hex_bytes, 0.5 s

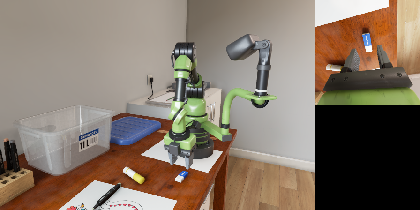R 83 379 744, 10 98 17, 85 0 -52, 48. Camera 448, 0 24 97, 100 0 0

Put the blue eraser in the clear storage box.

8018079798008008007E6
